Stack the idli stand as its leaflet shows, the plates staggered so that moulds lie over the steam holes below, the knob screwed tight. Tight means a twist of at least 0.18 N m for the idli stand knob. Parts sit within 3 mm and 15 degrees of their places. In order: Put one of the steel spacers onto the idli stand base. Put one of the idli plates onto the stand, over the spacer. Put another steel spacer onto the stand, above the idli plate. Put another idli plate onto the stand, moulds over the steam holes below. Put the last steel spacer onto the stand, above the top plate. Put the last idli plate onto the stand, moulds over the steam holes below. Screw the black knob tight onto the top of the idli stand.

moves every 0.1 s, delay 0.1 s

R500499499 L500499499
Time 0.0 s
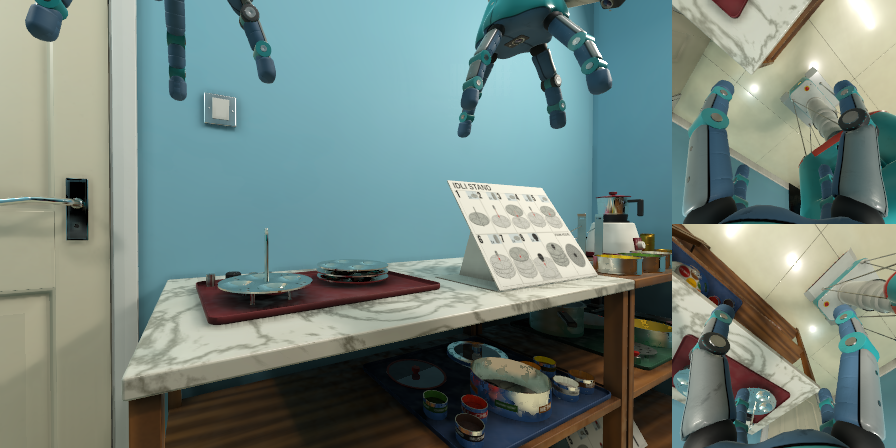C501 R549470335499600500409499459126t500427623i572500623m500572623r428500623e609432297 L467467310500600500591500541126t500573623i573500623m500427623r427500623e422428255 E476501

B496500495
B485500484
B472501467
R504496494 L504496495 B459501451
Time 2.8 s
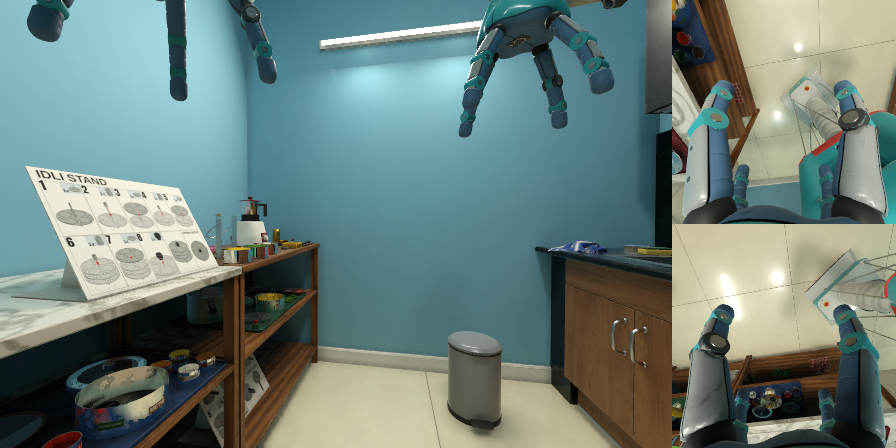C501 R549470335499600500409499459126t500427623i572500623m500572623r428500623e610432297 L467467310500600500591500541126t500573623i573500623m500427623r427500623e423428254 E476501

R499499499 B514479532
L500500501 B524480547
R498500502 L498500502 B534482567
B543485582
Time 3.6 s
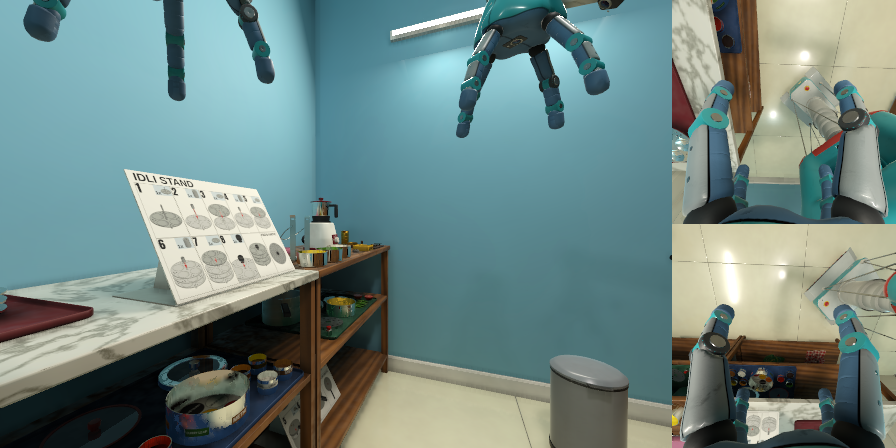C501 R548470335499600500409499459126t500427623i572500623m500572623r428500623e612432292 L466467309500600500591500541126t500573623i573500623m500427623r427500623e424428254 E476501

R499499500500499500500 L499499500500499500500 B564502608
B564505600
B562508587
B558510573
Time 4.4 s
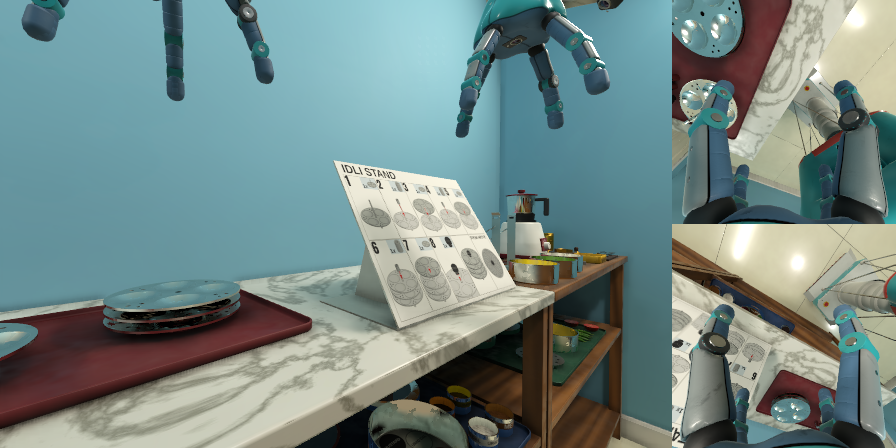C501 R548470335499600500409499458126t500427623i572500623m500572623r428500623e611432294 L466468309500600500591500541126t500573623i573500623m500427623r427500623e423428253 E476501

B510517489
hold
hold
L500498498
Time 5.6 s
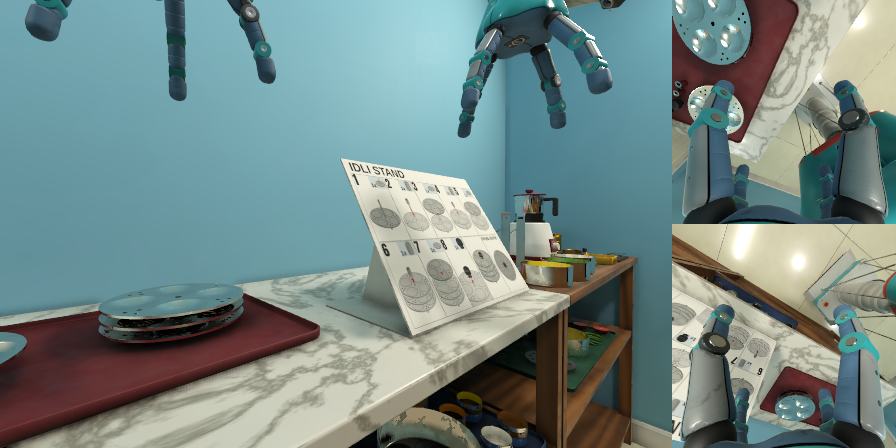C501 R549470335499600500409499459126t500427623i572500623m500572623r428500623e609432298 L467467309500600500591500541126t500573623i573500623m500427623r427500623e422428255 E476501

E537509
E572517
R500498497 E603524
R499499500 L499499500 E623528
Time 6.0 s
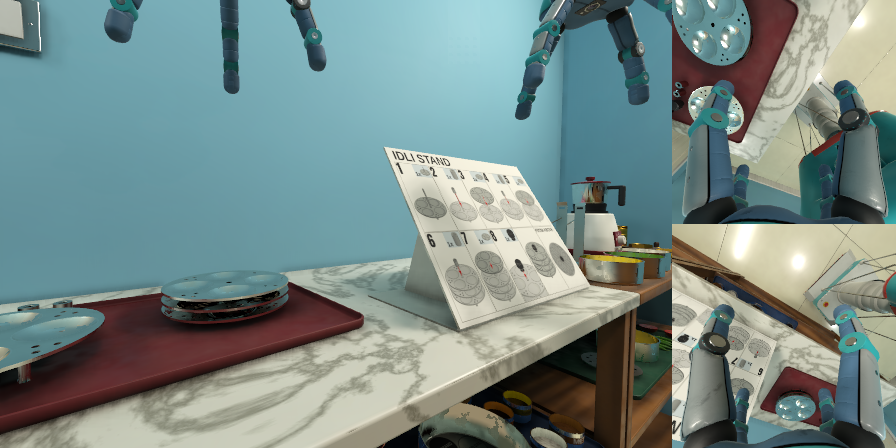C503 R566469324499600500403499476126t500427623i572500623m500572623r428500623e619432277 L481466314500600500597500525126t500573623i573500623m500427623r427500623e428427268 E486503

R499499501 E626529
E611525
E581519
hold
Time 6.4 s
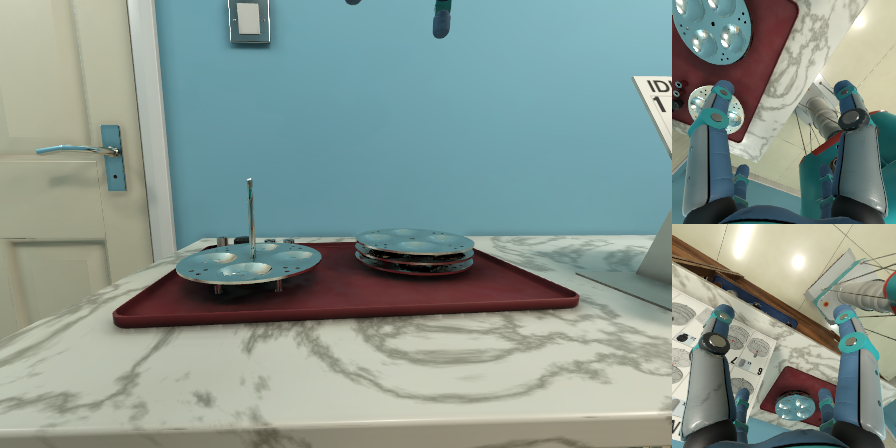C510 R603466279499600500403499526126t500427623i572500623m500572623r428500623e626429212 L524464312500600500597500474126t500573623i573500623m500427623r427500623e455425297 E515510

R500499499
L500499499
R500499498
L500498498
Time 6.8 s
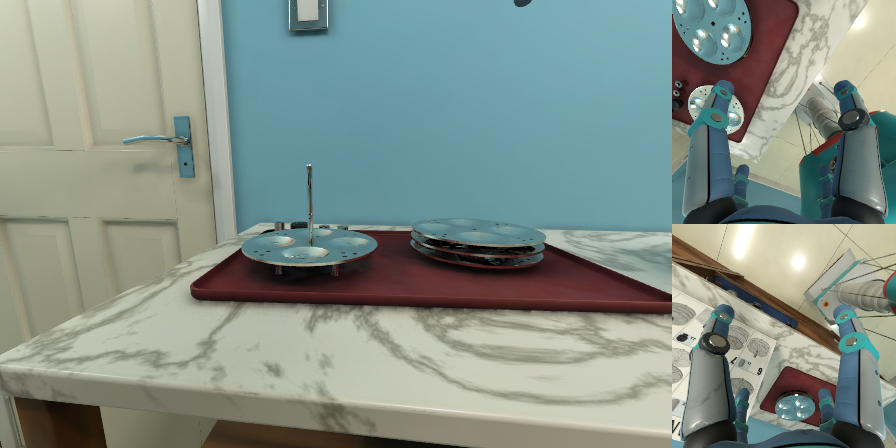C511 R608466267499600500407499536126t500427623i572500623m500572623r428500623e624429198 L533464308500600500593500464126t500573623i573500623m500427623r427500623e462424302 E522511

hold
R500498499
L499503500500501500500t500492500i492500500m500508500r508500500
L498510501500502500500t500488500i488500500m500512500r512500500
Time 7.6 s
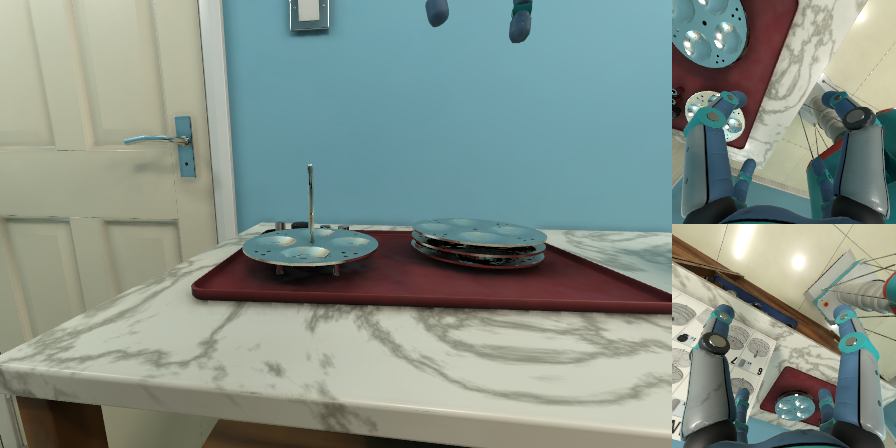C512 R608466267499600500407499537126t500427623i572500623m500572623r428500623e624429198 L531473310500600500590500457101t500558623i557500623m500443623r443500623e460427305 E522511

L494535507500508500500t500495500i495500500m500505500r505500500
L494534507500508500500t500494500i495500500m500505500r505500500
L494534506500508500500t500493500
L494535506500508500500i486500499m500514499r514500499e495513510
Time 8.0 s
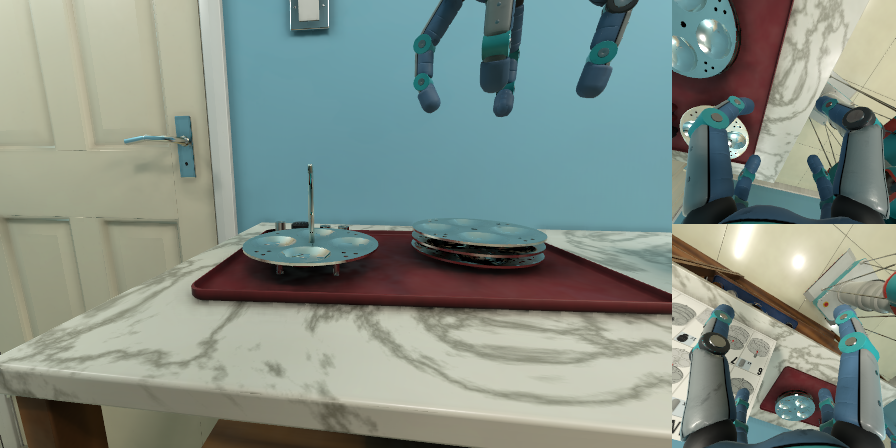C512 R608466267499600500407499537126t500427623i572500623m500572623r428500623e624429198 L529489313500600500584500446087t500551623i549500623m500451623r451500623e458433312 E522511

L494535506500508499500t500501500i498500500m500502500r502500500
L494533506500508499500t500499500i497500500m500503500r503500500
L494534506500509500500i505500500m500495500r495500500
L495534506501509500500
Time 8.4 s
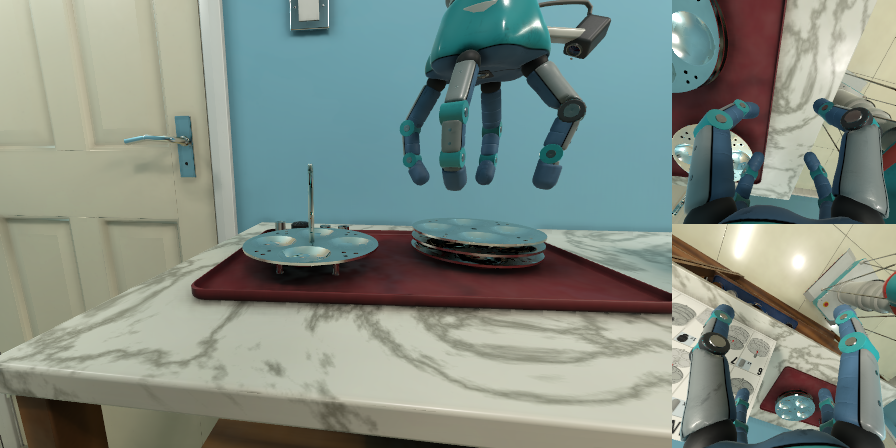C512 R608466267499600500407499537126t500427623i572500623m500572623r428500623e624429198 L527504316500600500577500436078t500549623i543500623m500457623r457500623e455440316 E522511

L495534505501509500500t500499500
L496533504500508500500
L498529502500506500500
L499522500500504500500
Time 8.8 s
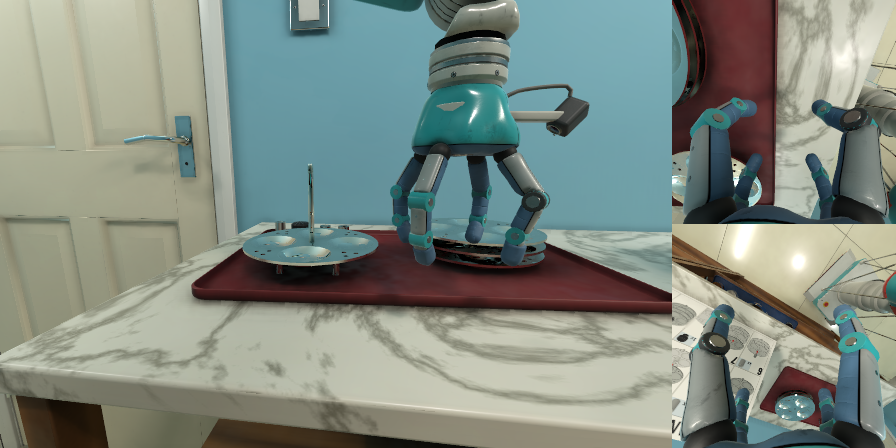C512 R608466267499600500407499537126t500427623i572500623m500572623r428500623e624429198 L525519318500600500569500427080t500547623i546500623m500454623r454500623e455448320 E522511

L499514499
L499505500500501500500
hold
hold
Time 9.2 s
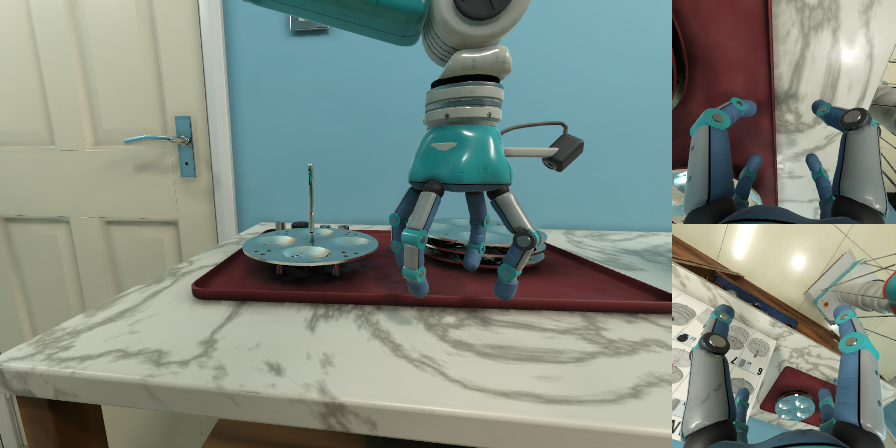C512 R608466267499600500407499537126t500427623i572500623m500572623r428500623e624429198 L525525318500600500566500425080t500547623i547500623m500453623r453500623e456452321 E522511

hold
hold
hold
hold
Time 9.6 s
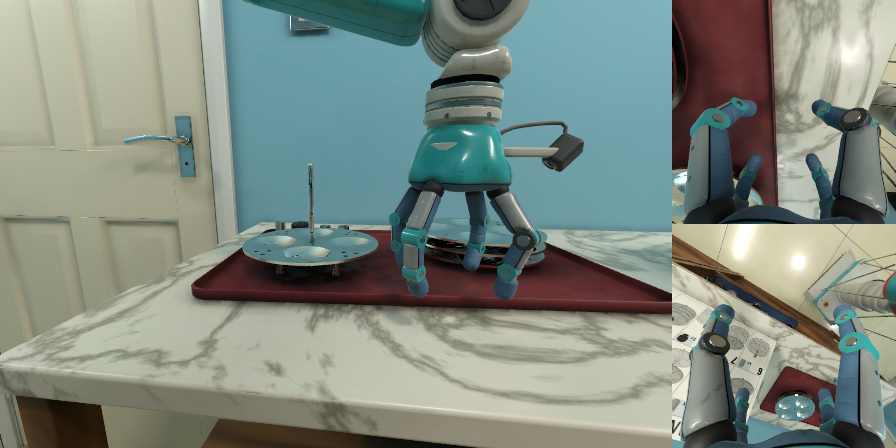C512 R608466267499600500407499537126t500427623i572500623m500572623r428500623e624429198 L525525318500600500566500425080t500547623i547500623m500453623r453500623e456452322 E522511

L500497499
hold
hold
hold
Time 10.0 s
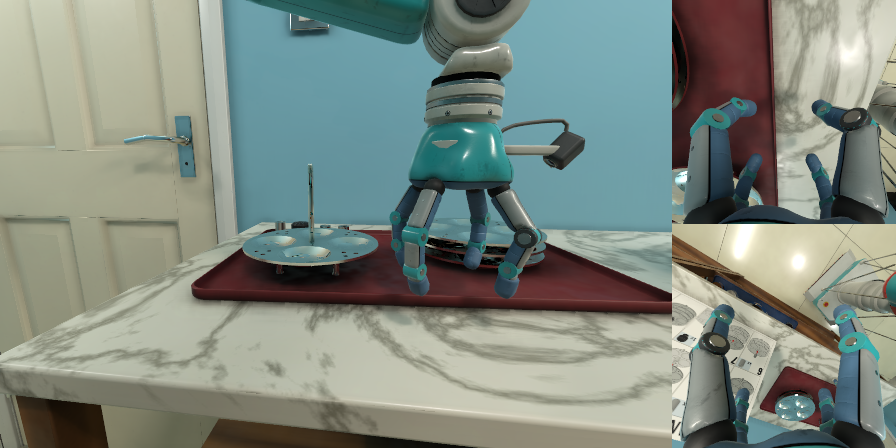C512 R608466267499600500407499537126t500427623i572500623m500572623r428500623e624429198 L525524318500600500566500425080t500547623i547500623m500453623r453500623e456451321 E522511

L499504500
L498510501
L497513501
L497513502
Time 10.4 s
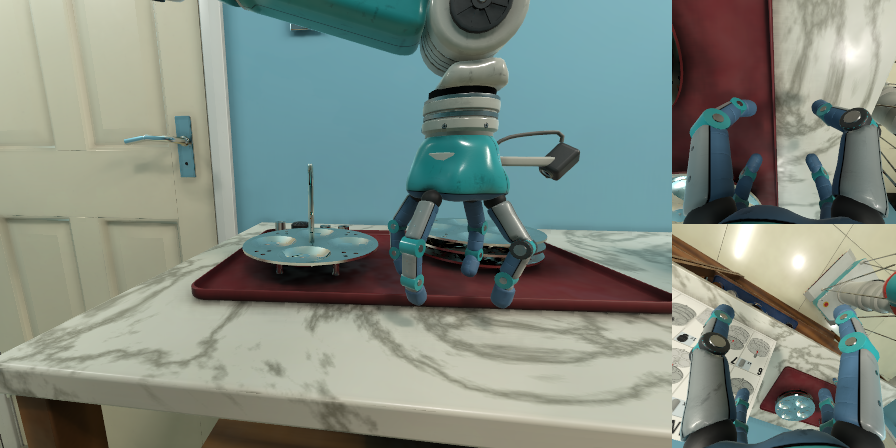C512 R608466267499600500407499537126t500427623i572500623m500572623r428500623e624429198 L524527319500600500567500425080t500547623i547500623m500453623r453500623e456453322 E522511

L498511501
L498508498e501501500
L499504495
L499500493
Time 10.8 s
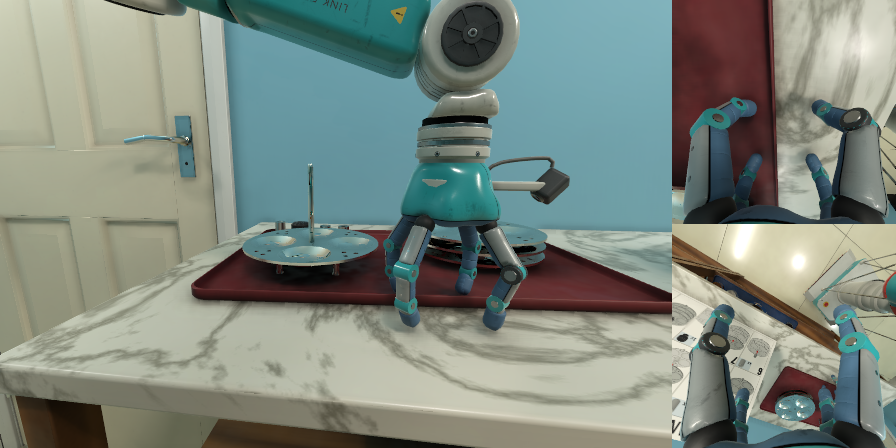C512 R608466267499600500407499537126t500427623i572500623m500572623r428500623e624429198 L523532319500600500567500425080t500547623i547500623m500453623r453500623e456455322 E522511

L499499492
L499499492
L499499488
L499499484
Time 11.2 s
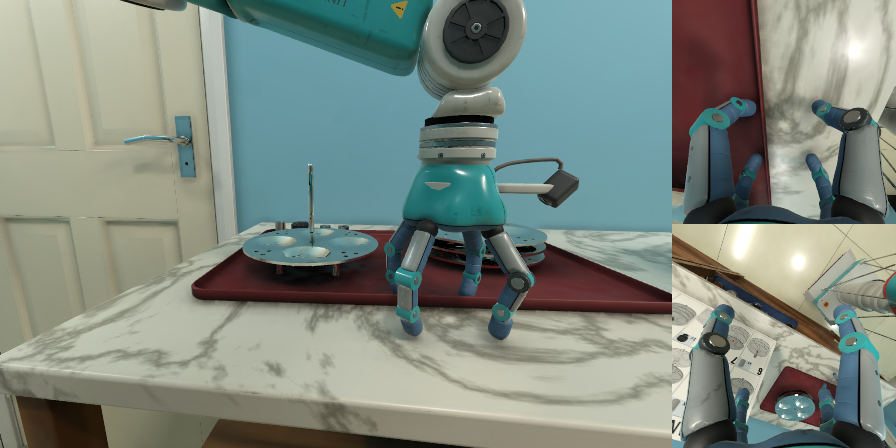C512 R608466267499600500407499537126t500427623i572500623m500572623r428500623e624429198 L523532316500600500567500425080t500547623i547500623m500453623r453500623e456454322 E522511

L498499482
L498499480
L499499483i498500501m500502500
L499499488
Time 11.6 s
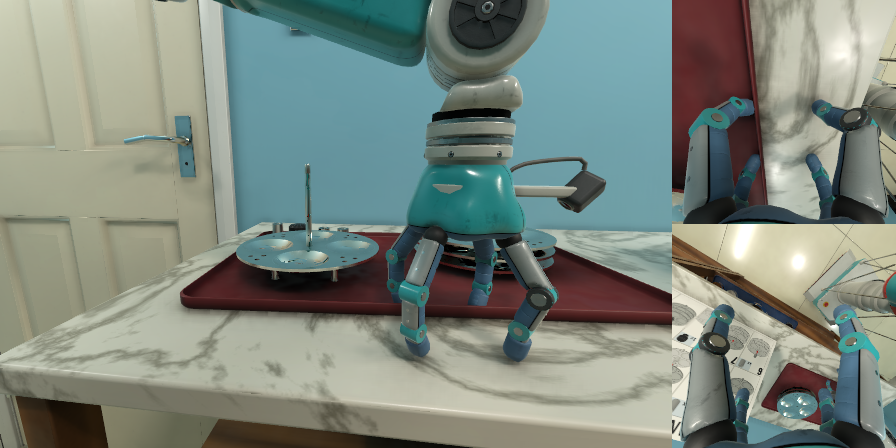C512 R608466267499600500407499537126t500427623i572500623m500572623r428500623e624429198 L523532309500600500566500425082t500547623i548500623m500452623r453500623e457453321 E522511

L499499493
Lm500503500
L500499497i497500500
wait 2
Lm500504500
R497500502500499501500t500508500i492500500m500492500r508500500 L500498498t500492500i499500500m500501500r509500500
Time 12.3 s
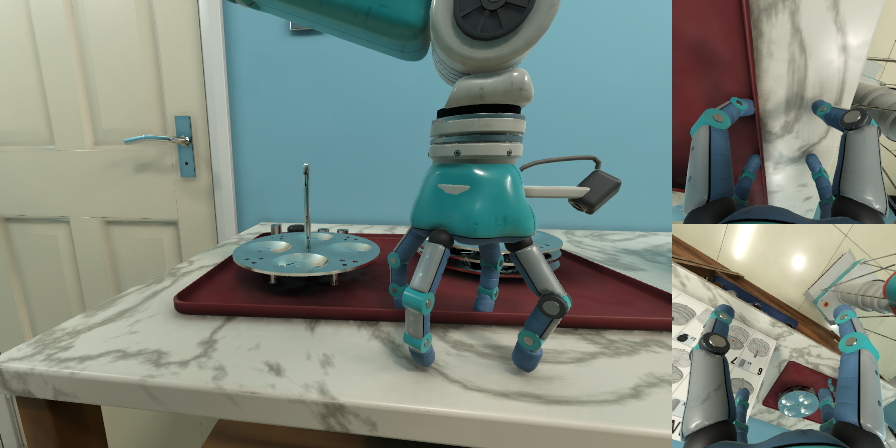C512 R608466267499600500407499537126t500427623i572500623m500572623r428500623e624429198 L523532307500600500567500425082t500547623i548500623m500452623r453500623e457452321 E522511

R492503509501496501500t500512500i488500500m500488500r512500500 L500496499t500488500i500500499r512500500
R486506518501492502500t500511500i489500500m500489500r511500500 L500491500t500488500r512500500
R480508527502489504500t500508499i490500499m500490499r510500499 L500485501t500498500i494500500m500506500r504500500
R477511533502487505500t500506500i490500500m500490500r510500500 L497482507500497500500t500490496i476500496m500524496r517500495
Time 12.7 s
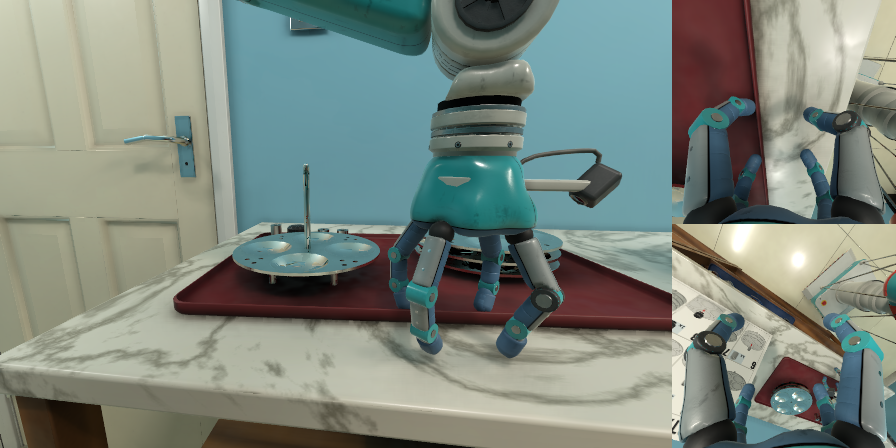C512 R604468273497600501404497529107t500440623i560500624m500560624r440500624e623428201 L523530307500600500566500425070t500536623i548500623m500452623r464500623e457452321 E522511

R474513537503485506500t500505500i489500500m500489500r511500500 L493484516500493500500t500474489i456500484m500544484r537500482
R472513539503485506500t500506500i495500500m500495500r505500500 L489484527500488500500t500498501i500500501m500501501r501500501
R473513538504485505500t500507500i496500500m500496500r504500500e489498535 L485481536500484500500t500507504i506500504m500494504r488500505
R473513538505485505500t500507500i496500500m500496500r504500500e488501535 L482478542501481500500
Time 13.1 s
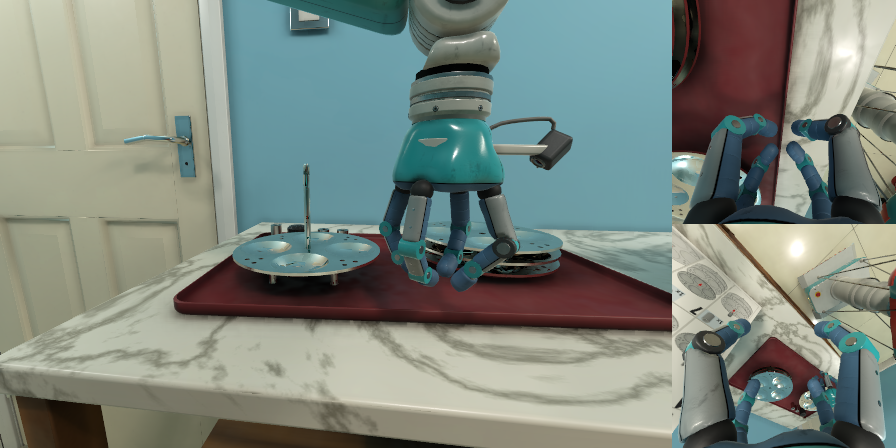C512 R591475291487599504401487505088t500448623i550500623m500550623r450500623e618426219 L519522318500600500578500437042t500527622i529500622m500472622r477500621e450448322 E522511

R472513538505485506500t500505500i485500499m500485499r515500499e489505536 L480477544501480500500
R472513538505485506500t500499500i498500500m500498500r502500500e489508536 L480477544500479500500
R473513538505485505500t500500499i497500500m500497500r503500500 L481476545500479500500
R473513538506485505500t500501500i505500500m500505500r495500500 L480476545500479500500
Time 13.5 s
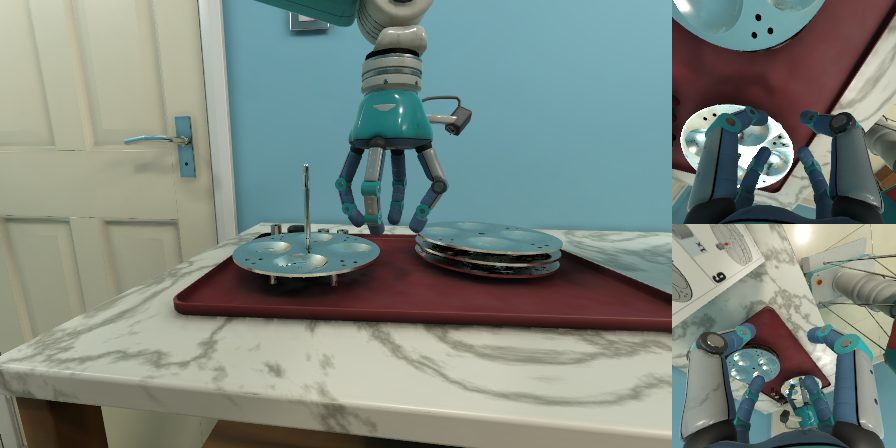C512 R581480306479598506403481484078t500451623i543500623m500543623r457500623e614428231 L511514335500600500592500460049t500532623i531500623m500469623r469500623e442446322 E522511

R473513538506485505500 L480476545500479500500
R474512536506486505500 L481477544501479500500
R476511534506487504500 L481477545501479500500
R480509528505489503500 L481480543500476500500
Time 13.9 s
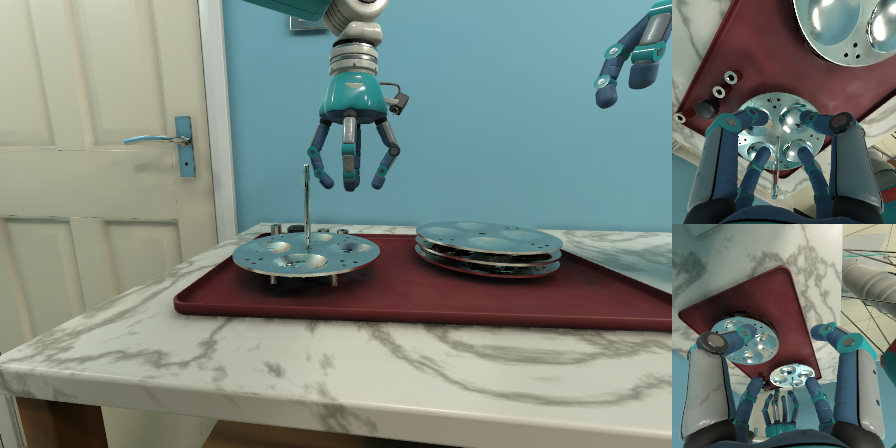C512 R569486322471595508411476462080t500453623i546500623m500546623r454500623e608434247 L503505354500600500600500490049t500532623i531500623m500469623r468500623e438445322 E522511

R485506520504492502500 L482487541500471500500
R491503511503496502500 L484501537501469501500
L485518535501471501500
R499499500 L488531527501476500500e508519506
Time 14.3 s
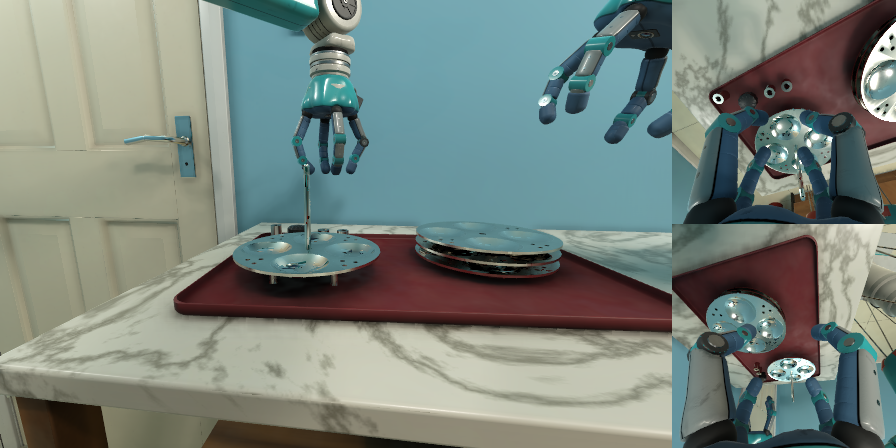C512 R564489330467594510416476452080t500453623i546500623m500546623r454500623e603439255 L495503372500600500595500532050t500532623i531500623m500469623r468500623e441448323 E522511

L493538515500480500500e504519505
L497534506500484500500e501515503
L500524501501489500500
L500513499501494500500
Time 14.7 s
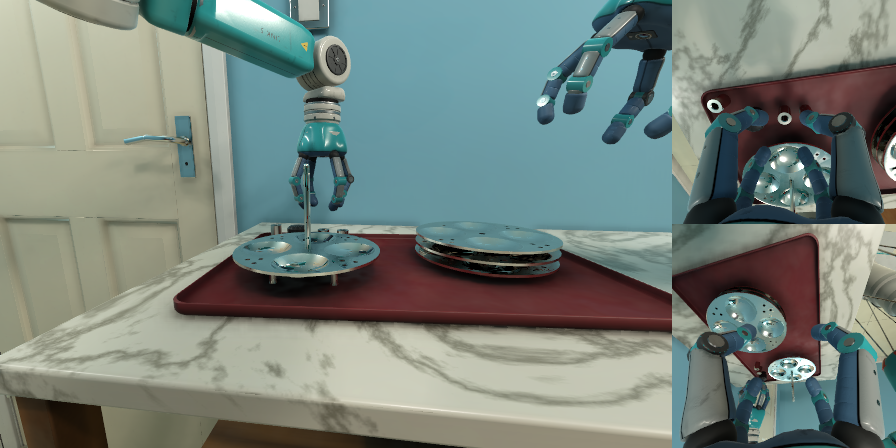C512 R564489330467594510416476452080t500453623i546500623m500546623r454500623e603439255 L492517378500600500582500557050t500532623i531500623m500469623r468500623e444456325 E522511

L500505499
hold
L499499499500500500500
hold
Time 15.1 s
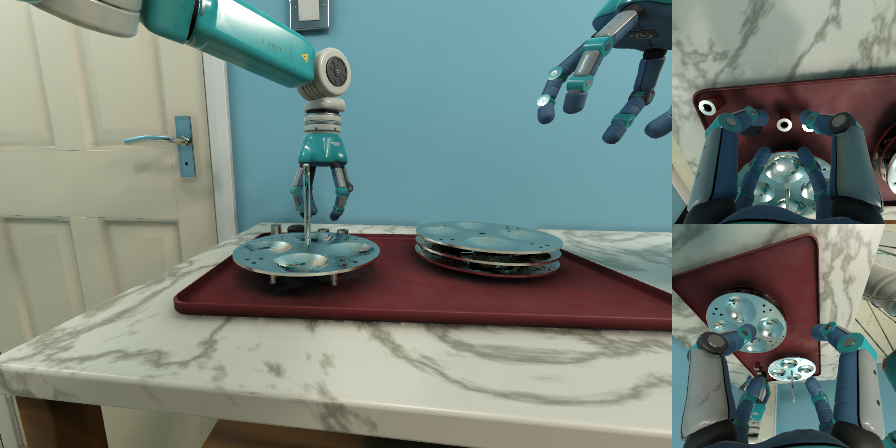C512 R564489330467594510416476452080t500453623i546500623m500546623r454500623e603439255 L493520378500600500580500560050t500532623i531500623m500469623r468500623e443457326 E522511

hold
hold
hold
hold
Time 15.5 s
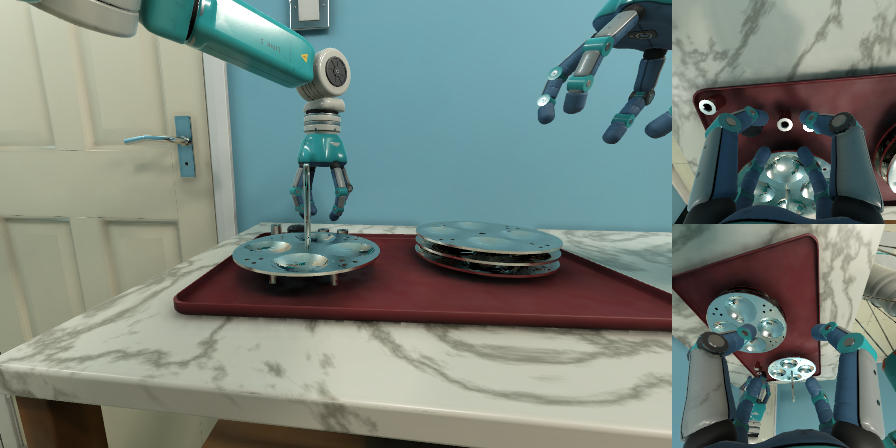C512 R564489330467594510416476452080t500453623i546500623m500546623r454500623e603439255 L492520378500600500580500560050t500532623i531500623m500469623r468500623e443457326 E522511

R500497498
hold
hold
R499498499
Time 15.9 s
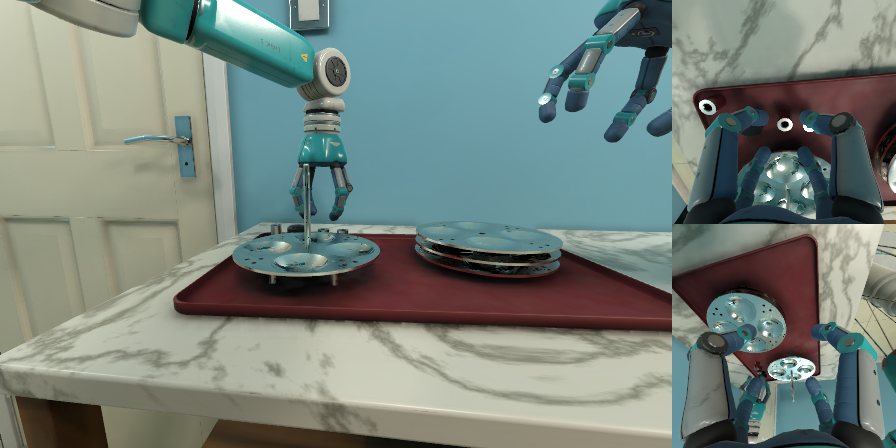C512 R564489330467594510416476452080t500453623i546500623m500546623r454500623e603439255 L492520378500600500580500560050t500532623i531500623m500469623r468500623e443457326 E522511

hold
hold
L501505498t500494500i496500500m500505500r505500500
L502512496
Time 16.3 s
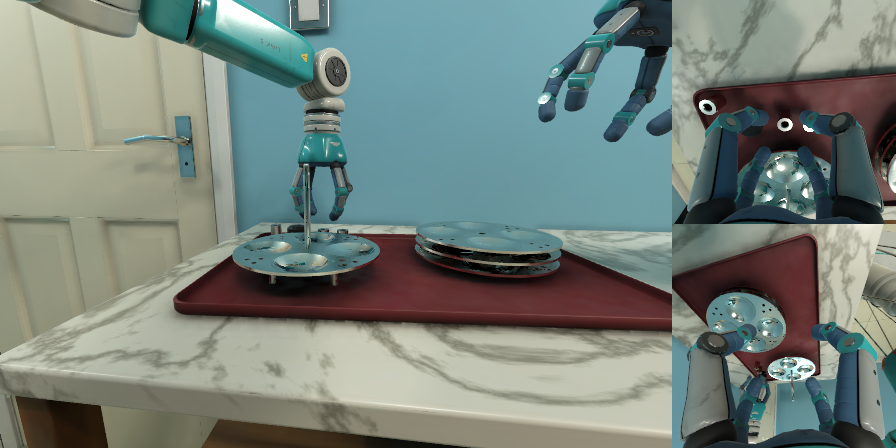C512 R564489330467594510416476452080t500453623i546500623m500546623r454500623e603439255 L492520378500600500580500560049t500531623i531500623m500469623r469500623e443457326 E522511

L501516497t500494500i496500500m500505500
L500514499t500494500i496500500m500505500r505500500
L500509499t500494500i496500500m500505500r505500500
L500505499t500494500i496500500m500505500r505500500
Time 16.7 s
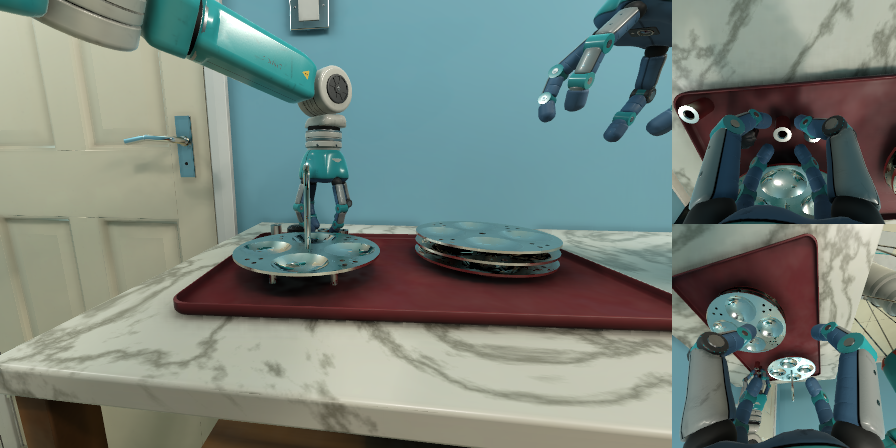C512 R564489330467594510416476452080t500453623i546500623m500546623r454500623e603439255 L493527377500600500580500560035t500523623i526500623m500475623r474500623e443460326 E522511

Lt500494500i496500500m500505500r505500500
Lt500494500i496500500m500505500r505500500
Lt500494500i496500500m500505500r505500500
Lt500494500i495500500m500505500r505500500
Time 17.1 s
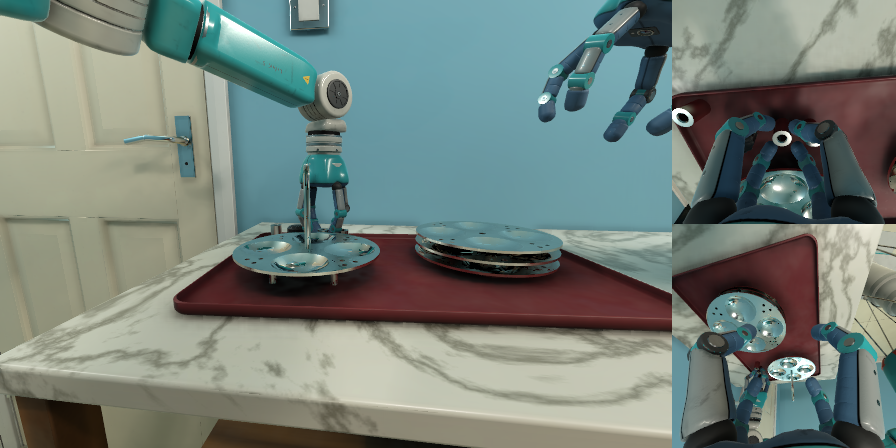C512 R564489330467594510416476452080t500453623i546500623m500546623r454500623e603439255 L493528377500600500580500560022t500516623i522500623m500481623r480500623e443461327 E522511

Lt500494500i495500500m500505500r505500500
Lt500499499i495500500m500501500r505500500
L499499499i495500500r505500500
Li500500499r505500500
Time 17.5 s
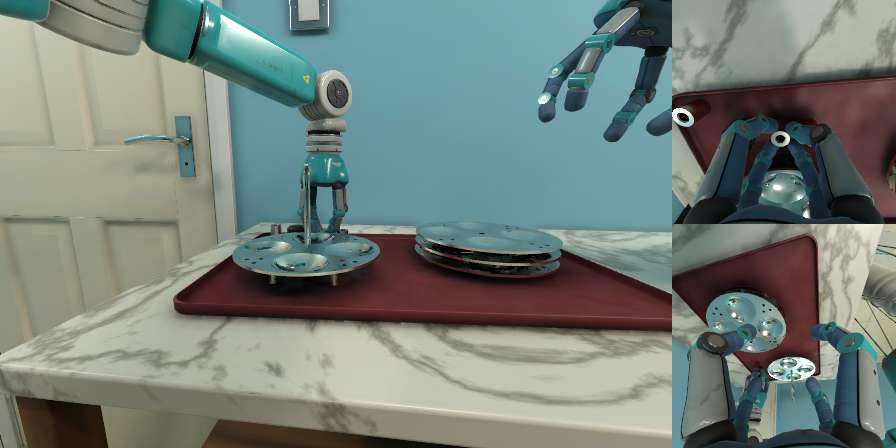C512 R564489330467594510416476452080t500453623i546500623m500546623r454500623e603439255 L493528377500600500580500560017t500513624i518500624m500482624r486500623e443460327 E522511

Li501500500m500501499r506500500
Lt500495498i493500497m500508497r506500497
L500497499t500492496i486500494m500513494r510500493
L500491499t500492496i485500494m500514494r510500493
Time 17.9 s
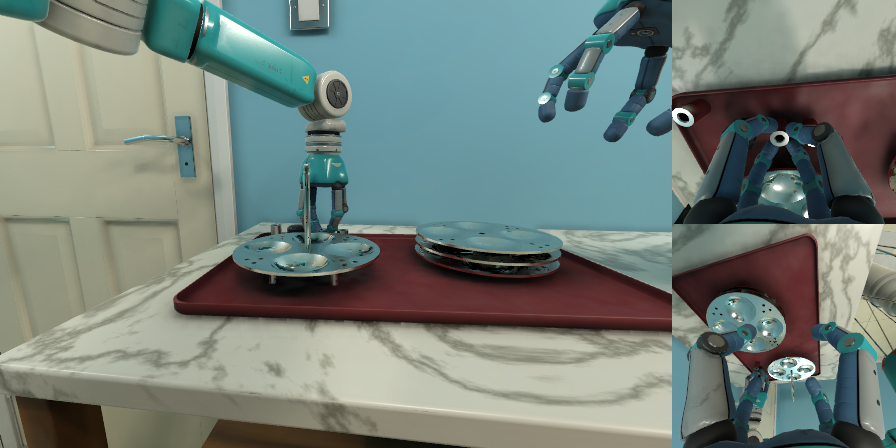C512 R564489330467594510416476452080t500453623i546500623m500546623r454500623e603439255 L493528377500600500580500560015t500511623i518500623m500483623r489500623e443460327 E522511

L500482497
L498473492
L497467485t500494497i486500493
L497464476r508500496
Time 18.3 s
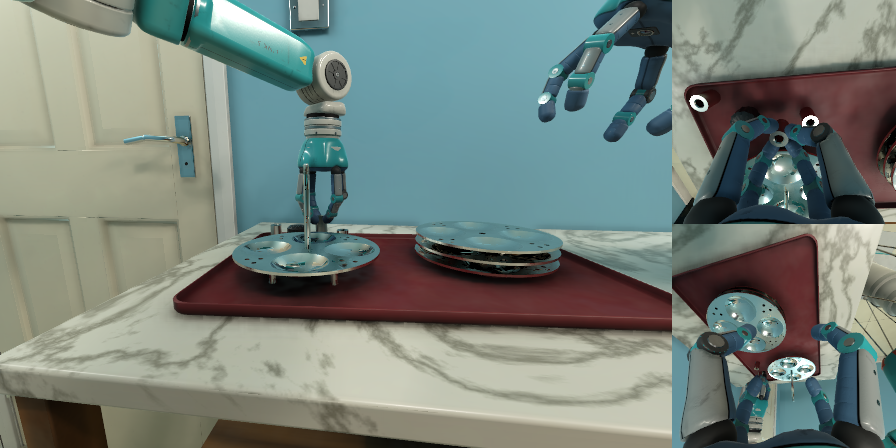C512 R564489330467594510416476452080t500453623i546500623m500546623r454500623e603439255 L493520375500600500580500560014t500510622i517500624m500483623r490500622e442457326 E522511

L496463469
L495462465
L495463465
L495464465
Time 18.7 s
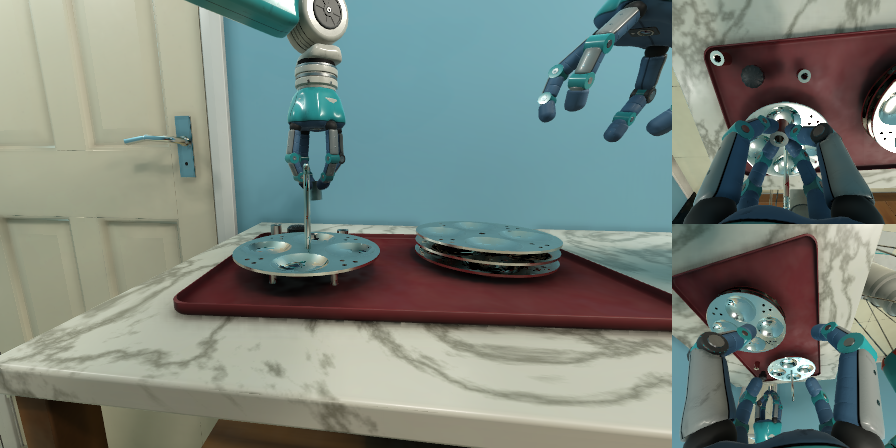C512 R564489330467594510416476452080t500453623i546500623m500546623r454500623e603439255 L491505362500600501580500560014t500510622i517500623m500483623r490500622e433445322 E522511

L495465466
L495467469e487478486
L496473474
L498487482i486499493m500514493r508499496
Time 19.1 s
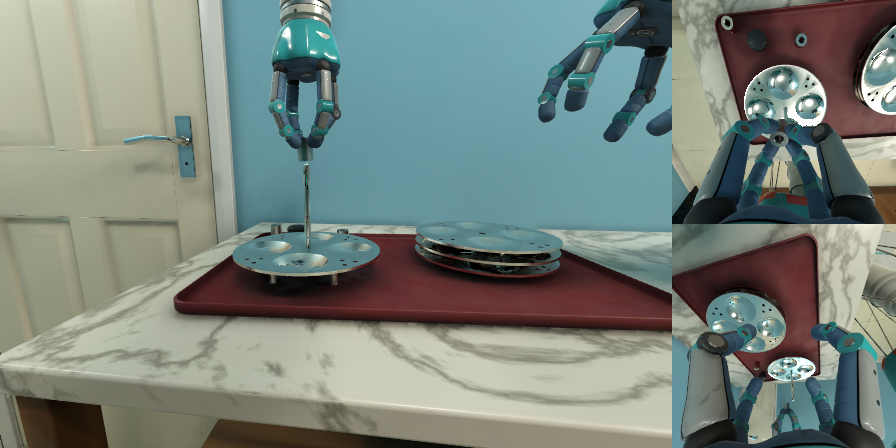C512 R564489330467594510416476452080t500453623i546500623m500546623r454500623e603439255 L489491349500600500580500560014t500510622i517500623m500483623r490500622e426435317 E522511

L498500491
L499504496
L500502498
Li485499493r507499496
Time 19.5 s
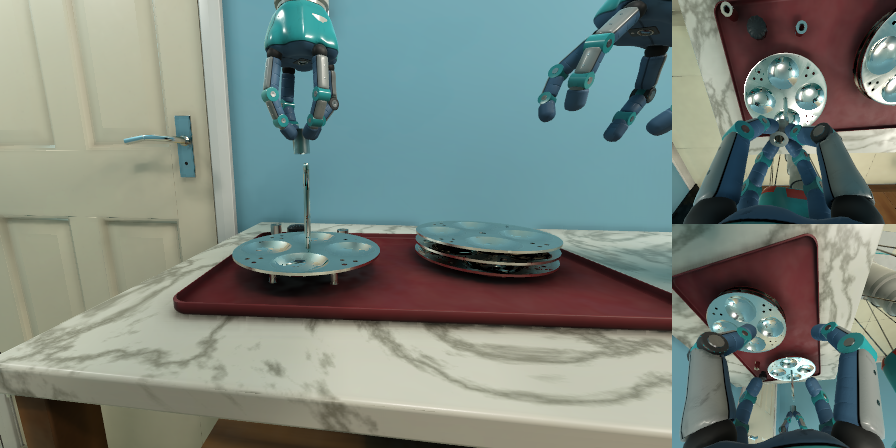C512 R564489330467594510416476452080t500453623i546500623m500546623r454500623e603439255 L489491345500600500580500560013t500510622i517500623m500484623r490500622e423433315 E522511

hold
hold
hold
Li485499493r507499497
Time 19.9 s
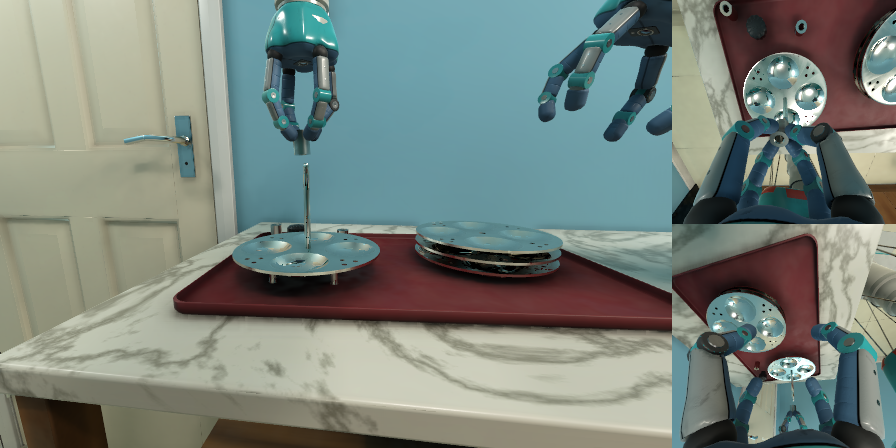C512 R564488330467594510416476452080t500453623i546500623m500546623r454500623e603439255 L489491345500600500580500560014t500510622i517500623m500484623r489500622e424433315 E522511

hold
hold
L503500497
L505502494
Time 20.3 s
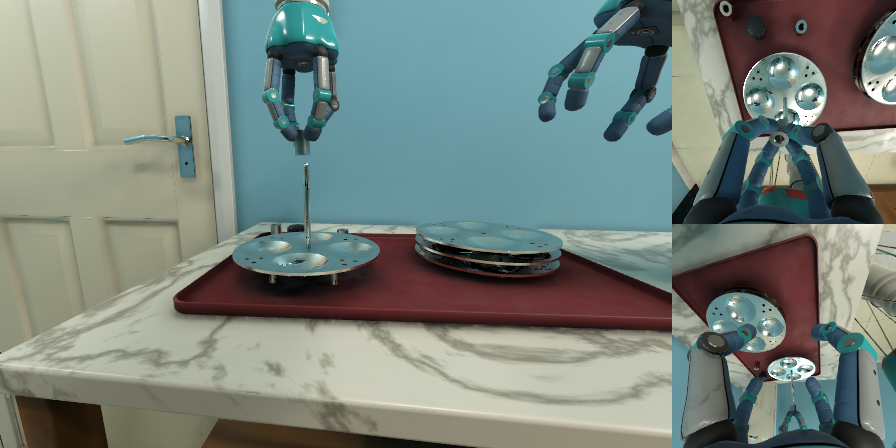C512 R564488330467594510416476452080t500453623i546500623m500546623r454500623e603439255 L489491345500600500580500560014t500510622i517500623m500484623r489500622e424433315 E522511

L504503495
L501504498
L500506499i485499493m499514493r507499497
L500508499i485499493m499514493r507499497
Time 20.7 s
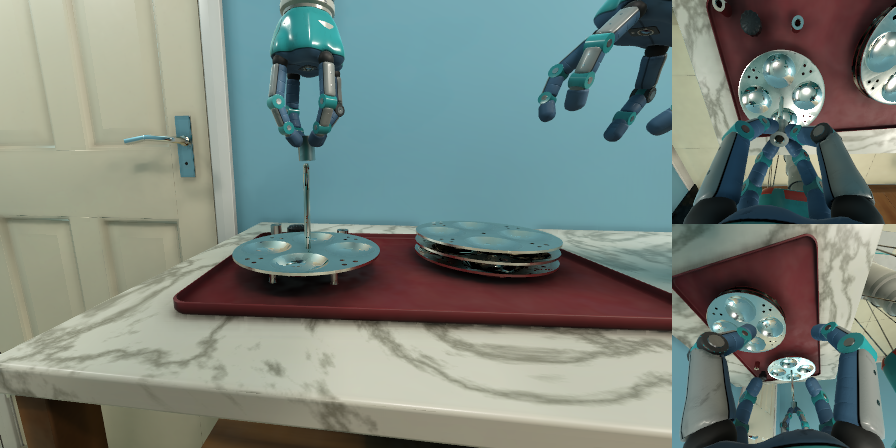C512 R564488330467594510416476452080t500453623i546500623m500546623r454500623e603439255 L490493344500600500580500560014t500510622i517500623m500484623r489500622e425433315 E522511

L500511499i485499492m499514492r507499496
L499516499i485499492m499514492r507499496
L499521499i485499492m499514493r507499496
L499526499i485499493m499514493r507499497
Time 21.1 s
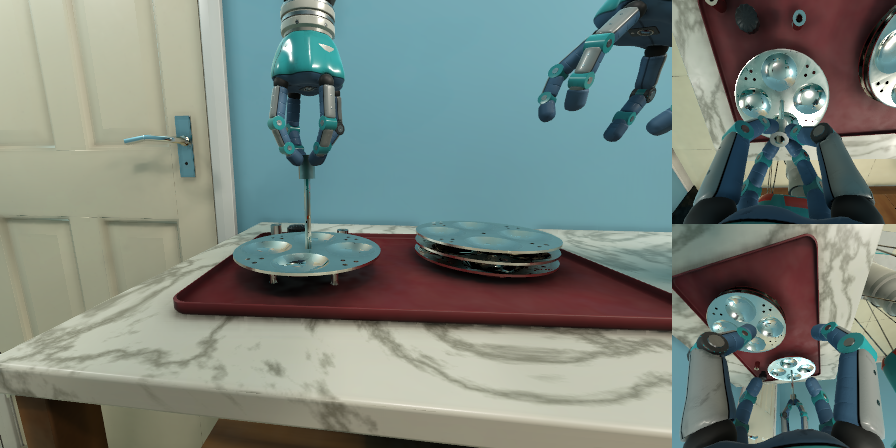C512 R564489330467594510416476452080t500453623i546500623m500546623r454500623e603439255 L490499344500600500580500560014t500511622i517500623m500484623r489500622e424435317 E522511

L500529499i485499493m499514493r507499497
L500530499i485499493m499514493r507499497
L500527499i485499492m499514493r507499496
L499522499i485499492m499514493r507499496e503507504
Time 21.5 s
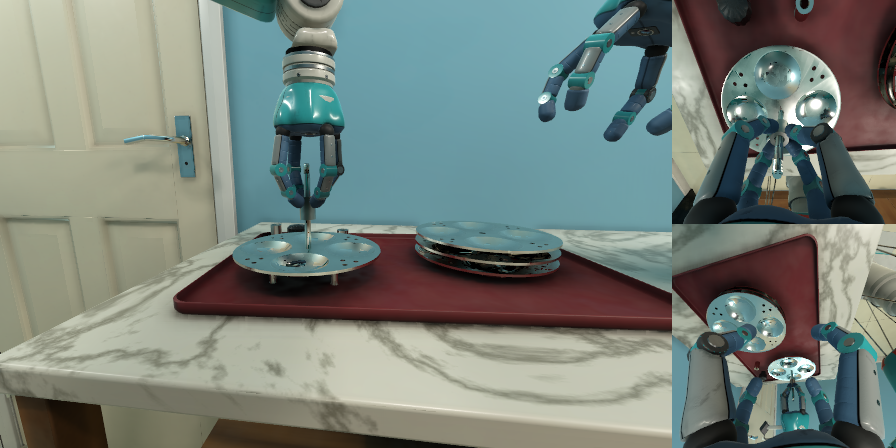C512 R564489330467594510416476452080t500453623i546500623m500546623r454500623e603439255 L491512344500600500580500560014t500511622i517500623m500484623r489500623e425440319 E522511

L499516499i485498492m499514493r507499496e503503502
L500510499i485498493m499514493r507499497e502503502
L500505499i485498493m498514493r507499497
Li485498493m498514493r507499497
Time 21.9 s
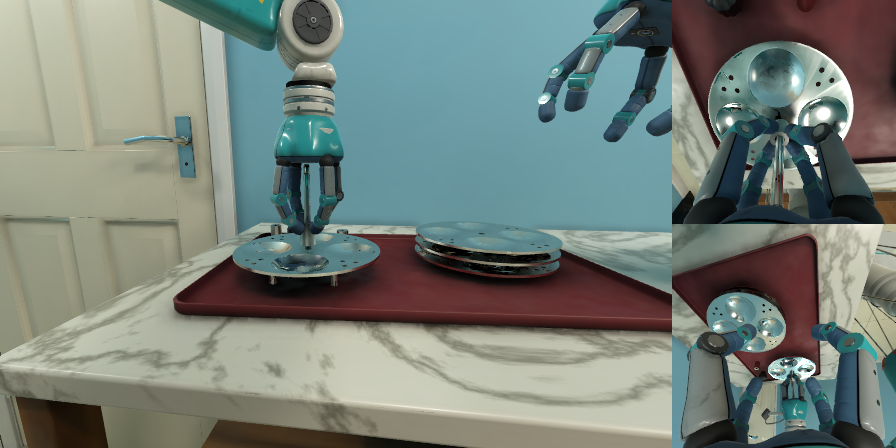C512 R564489330467594510416476452080t500453623i546500623m500546623r454500623e603439255 L490519344500600500580500560014t500511622i517500623m500484623r489500623e426443321 E522511

Li485498492m498514493r507499496
Li485498492m498514493r507499496
Li485498492m498514493r507499496
L499498497i485498493m498514493r507499497
L499498494i485498493m498514493r507499497
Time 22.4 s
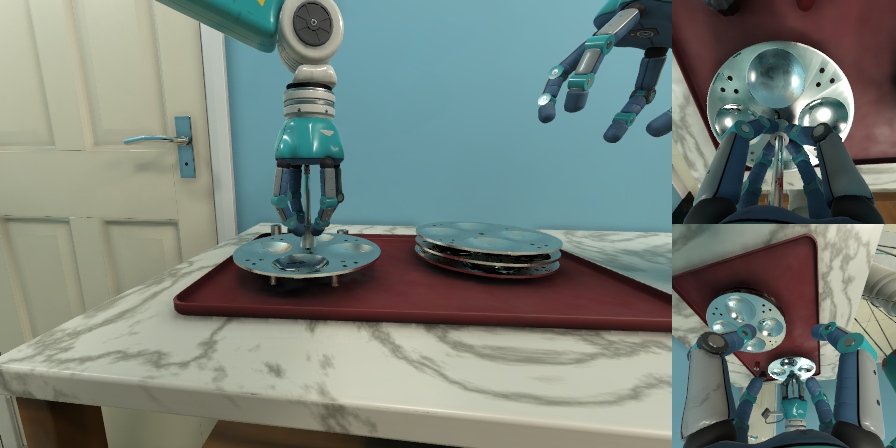C512 R564489330467594510416476452080t500453623i546500623m500546623r454500623e603439255 L491519344500600500580500560014t500511622i517500623m500484623r489500622e426443321 E522511

L499499491i485498493m498514493r507499497
L499499489i485498492m498514493r507499496
L499499490i485498492m498514493r507499496
L499498492i485498492m498514493r507499496
